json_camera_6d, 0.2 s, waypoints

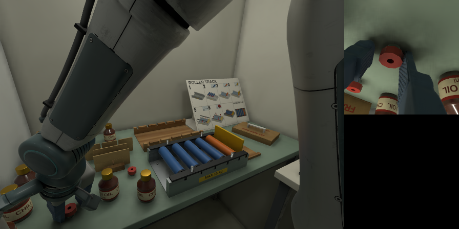R -270 242 375, -37 77 52, -53 28 -80, 38. Base. Camera 377, 3 -94 -34
{"arm": {"position": [-0.270, 0.242, 0.375], "rotation": [0.761, 0.573, -0.305, -0.530, 0.279, -0.801], "gripper": 0.038}, "base": [0.000, 0.000, 0.000]}

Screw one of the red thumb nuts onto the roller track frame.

{"arm": {"position": [-0.270, 0.242, 0.376], "rotation": [0.761, 0.573, -0.304, -0.531, 0.280, -0.800], "gripper": 0.018}, "base": [0.000, 0.000, 0.000]}
